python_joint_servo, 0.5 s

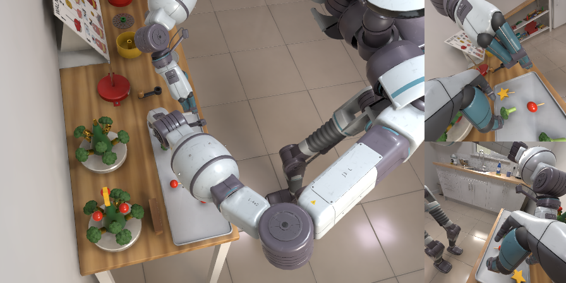R joints 115 55 -108 107 129 -61 -49, 546 -156 143, -36 -2 -93, -4 100 0, 28, tips 21 24 153, 22 92 155, 9 54 92. L joints 106 31 -101 101 85 -40 -7, 659 -83 77, -2 0 -100, -25 97 0, 28, tips 21 -25 153, 22 -92 155, 9 -55 92. Torso joints 469. Base. Camera 788 673 1279, -20 -49 -85, -96 26 8
right.servo_j([2.013, 0.959, -1.879, 1.873, 2.249, -1.072, -0.859])
right.gripper.move(0.028)
right.move_thumb(0.021, 0.024, 0.153)
right.move_index(0.022, 0.092, 0.155)
right.move_middle(0.009, 0.054, 0.092)
left.servo_j([1.853, 0.547, -1.760, 1.762, 1.492, -0.698, -0.119])
left.gripper.move(0.028)
left.move_thumb(0.021, -0.025, 0.153)
left.move_index(0.022, -0.092, 0.155)
left.move_middle(0.009, -0.055, 0.092)
torso.move(0.469)
base.move(0.000, 0.000, 0.000)

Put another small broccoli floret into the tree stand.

right.servo_j([2.013, 0.958, -1.878, 1.872, 2.249, -1.073, -0.859])
right.move_index(0.021, 0.092, 0.155)
right.move_middle(0.009, 0.054, 0.093)
left.servo_j([1.827, 0.542, -1.763, 1.747, 1.482, -0.685, -0.140])
left.move_middle(0.009, -0.055, 0.093)
